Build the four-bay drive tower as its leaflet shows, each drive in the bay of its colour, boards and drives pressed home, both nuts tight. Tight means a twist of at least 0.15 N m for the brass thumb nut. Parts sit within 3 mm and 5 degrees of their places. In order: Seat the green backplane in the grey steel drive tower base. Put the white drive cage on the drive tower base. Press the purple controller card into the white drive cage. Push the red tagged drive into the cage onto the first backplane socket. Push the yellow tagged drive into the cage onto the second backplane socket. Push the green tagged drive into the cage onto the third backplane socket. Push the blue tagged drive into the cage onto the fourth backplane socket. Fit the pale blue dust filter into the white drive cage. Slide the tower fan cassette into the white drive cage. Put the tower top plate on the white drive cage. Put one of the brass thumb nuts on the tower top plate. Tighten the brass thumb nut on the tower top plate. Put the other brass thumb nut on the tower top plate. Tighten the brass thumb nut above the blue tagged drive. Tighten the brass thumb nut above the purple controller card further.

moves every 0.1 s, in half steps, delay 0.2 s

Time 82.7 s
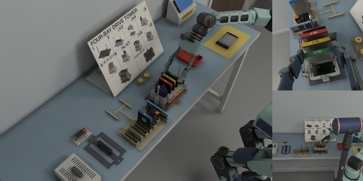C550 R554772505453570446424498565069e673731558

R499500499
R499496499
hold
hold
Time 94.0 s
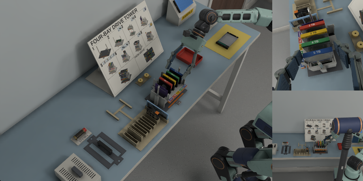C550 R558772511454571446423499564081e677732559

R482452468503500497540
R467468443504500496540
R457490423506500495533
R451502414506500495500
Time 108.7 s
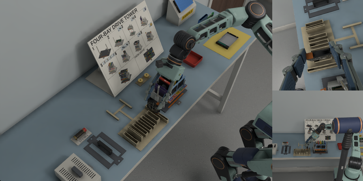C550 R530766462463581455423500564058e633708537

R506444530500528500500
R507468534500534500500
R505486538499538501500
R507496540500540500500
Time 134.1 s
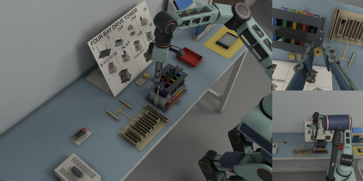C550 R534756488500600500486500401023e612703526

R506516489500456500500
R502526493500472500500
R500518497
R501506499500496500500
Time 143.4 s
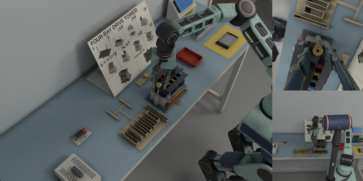C550 R536766485500600500400500501035e615698525

R500500500500390500500
R501500499500390500500
R501500499500388500500e490528507
R500500500500390500500
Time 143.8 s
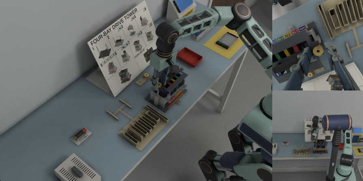C550 R536766485500600500432499427035e613705528

R499500499500390500500
R500500500501398501479e490524504
R500500500500434500500
hold
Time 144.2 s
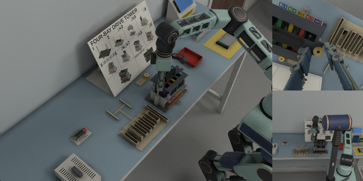C550 R536766485500600499509499400035e612711529

hold
hold
hold
R500500500501508501500
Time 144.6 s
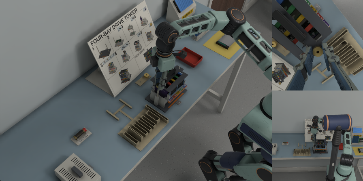C550 R536766485500600499537499407024e611713529

R500500500501546501500
R500500500500588500500
R499500501500608500500e506478495
R499500501501612499500
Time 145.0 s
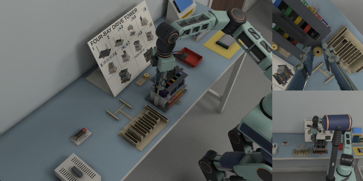C550 R536766485500600500523500403023e611712529

R499500501500612500500
R500502503500612500500
R500502503500612500500e510474493
R500502503500612500500
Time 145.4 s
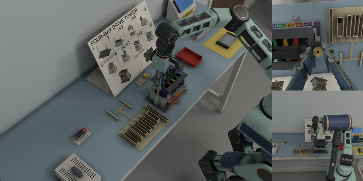C550 R536766484500600500444500417023e613706528

R501502504501610499500
R501502504501612499500e508472488
R501502504501612499500
R503502506501614499500
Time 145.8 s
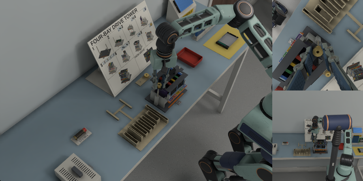C550 R536766484499600499401499486023e614700525

R503502506501612499500
R504502504500610497500
R504502504500614497500e507470480
R504502504501614499500
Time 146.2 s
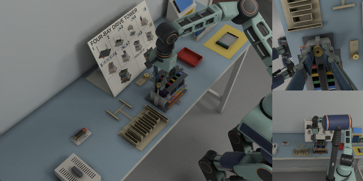C550 R536766484499600499423500564023e616693522

R504502502501612499500
R504502502500610497500
R504502502500610497500
R504502502500610497500e504474472
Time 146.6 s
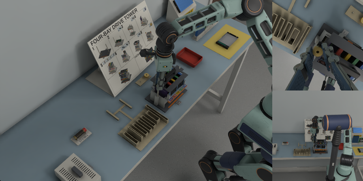C550 R536766484499600499498501600023e618686517

R503502500500612497500
R503502500500610497500
R501502499499612499500
R501502499500610500500
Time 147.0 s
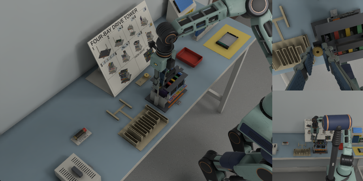C550 R536766485499600500573501569023e619680511

R501502499501610499500
R500502497500612497500
R500502497499612499500e498484472
R499502499500612500500
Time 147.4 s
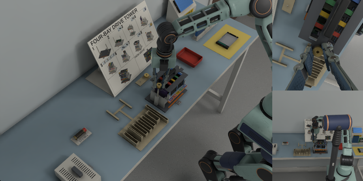C550 R536766485499600500600501491023e620674503

R499502499500610500500
R497502500500602500500
R497502500500564500500
R497502500500524500500
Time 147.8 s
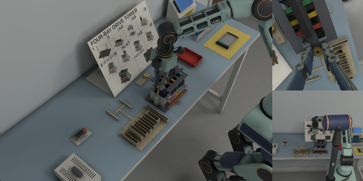C550 R537766485500600500560500420023e620670496

hold
hold
R497502500500498500512
hold
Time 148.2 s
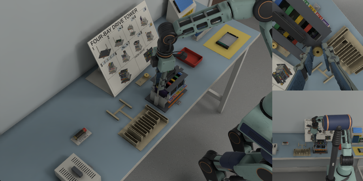C550 R537766484500600500534500406023e620669493

R497500500
hold
R500500500500474500500
R500500500500430500500
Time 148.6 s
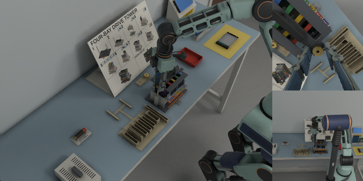C550 R536767484500600500535500406035e620669493

R501500501500398500500
R501500501500386500500e503518538
R500500500500386500500
R499500501500388500500
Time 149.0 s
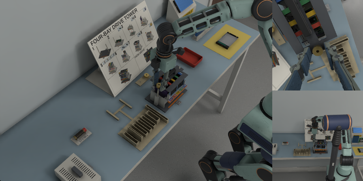C550 R536767484500600500572500430035e620670497

R500500500500388500500
R500500500500386500500
R500500500500386500500
R500502500500388500500
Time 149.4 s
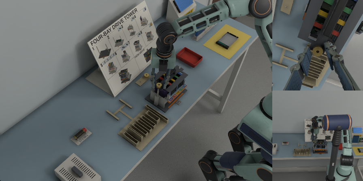C550 R536766484500600500600500509035e619675505

R503502500500388500500e498532537
R501500499500386500500
R500500500499388501500
R500500500500386500500
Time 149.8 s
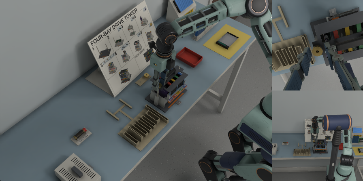C550 R536766484500600500558500582035e619681512

R500502500500388500500
R499500499500388500500
R501500501500388500500
R501500501500386500500e492538527
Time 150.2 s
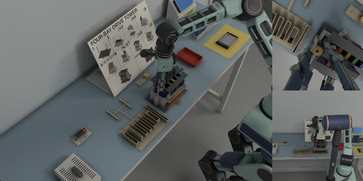C550 R536766484500600500477500597035e617688518

R500502500500386500500
R500502500500386500500
R500500500500388500500
R500500500500386500500
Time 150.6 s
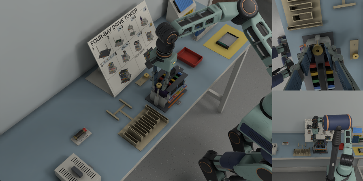C550 R536766485500600500411500546035e616695523

R500500500500388500500e491536514
R500500500500388500500
R500500500500386500500
R500500500500388500500
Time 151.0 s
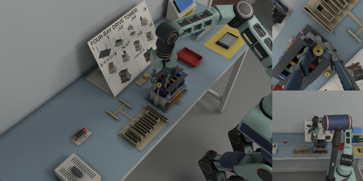C550 R536766485500600500407500463035e614702526

R501500499500386500500
R500502500500386500500e488532508
R499500499500386500500
R500500500500386500500
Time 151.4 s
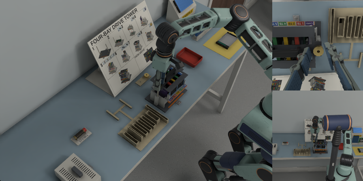C550 R536766485500600500467500406035e612708528

R500500500500410500479
R500500500500458500500
hold
R500500500
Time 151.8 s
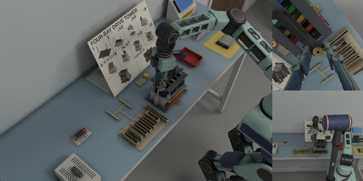C550 R536766485500600499543499410034e611713529

hold
hold
R500500500500524500500e500500500
R500500500500570500500
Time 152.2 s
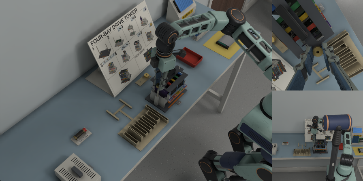C550 R536766485500600499547500412023e611713529

R500500500500600500500
R500500500501610499500e506478495
R499500501501612499500
R500500503500612500500
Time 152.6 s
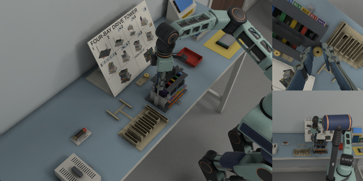C550 R536766484500600499505499400023e612711529

R500500503500610500500
R500500503501612499500e508474490
R500500503501612499500
R501500504501612499500
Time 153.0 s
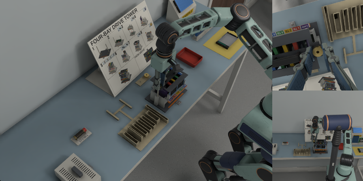C550 R536766484500600499430499429023e613705528

R501500504501612499500e509470489
R501500504501610499500
R501500504501612499500
R503500503501612499500
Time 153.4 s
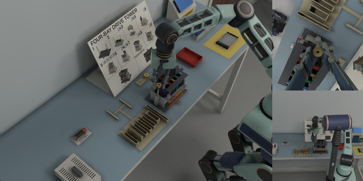C550 R536766484500600499400500505023e615699525

R504500504501610499500e509470483
R504500504501612499500
R503500503501614499500
R504500502501612499500
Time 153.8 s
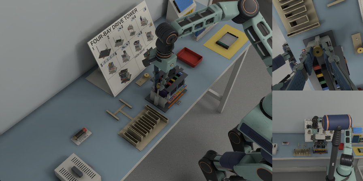C550 R536766484499600499437500577023e616692522

R504500502500612497500
R504500502500612497500
R504500502500610497500e504472472
R503500500501610499500
